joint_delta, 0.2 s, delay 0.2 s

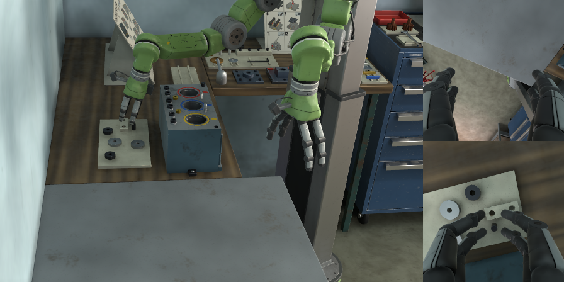R joints -3 -14 50 61 139 103 -83, 526 -214 59, 19 -15 -97, -59 -81 0, 25, tips 18 -21 147, 18 21 146, -18 21 146, -18 -21 147. L joints 40 -8 95 29 67 -156 117, 417 480 291, 0 0 -100, 0 -100 0, 126, tips 18 74 147, 18 -74 147, -18 -74 147, -18 74 147. Torso joints 838. Base. Camera 1255 1392 1017, -47 -72 -51, -85 52 6

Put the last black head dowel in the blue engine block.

R500498496504505490506501i500500500m500500500r500499500 L499501499499500500500500 B500500500
